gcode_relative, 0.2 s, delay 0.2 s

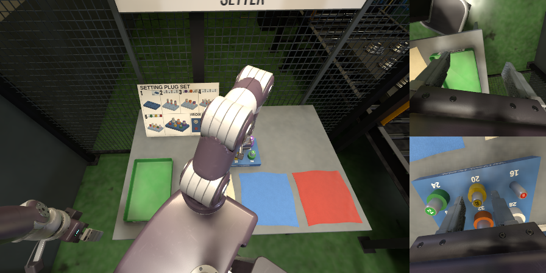R 71 -510 81, 0 -1 -100, 82 57 -1, 48. L 331 95 262, 1 0 -100, 96 26 1, 94. Base. Head -57 57. Camera -22 -62 902, 29 -45 -84, -84 -54 0

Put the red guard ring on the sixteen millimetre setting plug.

T1 G91 G1 X21.5 Y23.6 Z7.4
